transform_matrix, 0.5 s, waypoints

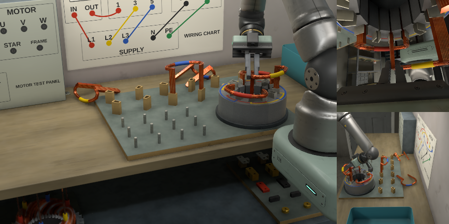R 60 -337 966, 33 76 -56, -91 40 1, 10. Base. Camera 739 981 1532, -28 -86 -42, -95 32 -2
matrix: -0.233 -0.915 0.331 0.060 -0.514 0.405 0.757 -0.337 -0.826 0.006 -0.564 0.966; gripper: 0.010
base: 0.000 0.000 0.000

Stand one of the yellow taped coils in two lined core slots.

matrix: -0.233 -0.915 0.331 0.060 -0.520 0.405 0.752 -0.337 -0.822 0.003 -0.570 0.926; gripper: 0.000
